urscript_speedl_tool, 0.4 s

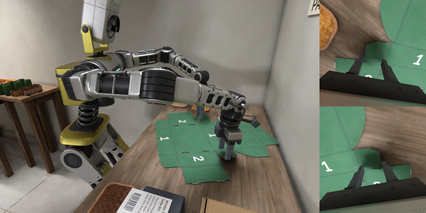R 236 430 570, -1 100 7, 8 7 -99, 51. L 209 429 898, 0 100 -6, 8 -6 -99, 50. Base. Camera 465, -1 38 92, 100 3 0

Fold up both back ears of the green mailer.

speedl(in_tool([0.000, 0.032, 0.036, 0.11, 0.01, 0.00]), a=5) # right
rq_move(139) # right
speedl(in_tool([0.001, -0.028, 0.036, -0.13, 0.00, 0.00]), a=5) # left
rq_move(140) # left
set_base([0.000, 0.000, 0.000])
